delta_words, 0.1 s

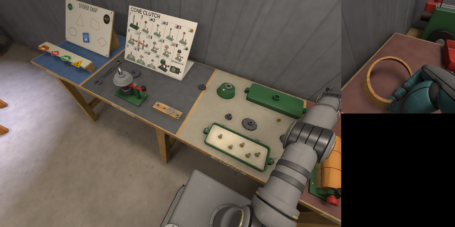R 710 606 398, 16 82 55, 83 19 -52, 0, tips 11 33 105, 16 42 105, 5 36 55. Base. Camera 1459, 0 83 55, 100 0 0

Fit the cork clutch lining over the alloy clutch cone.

R left 22 up 39 near 1 ccw 7t504515494i501485493m500500498 B500500500
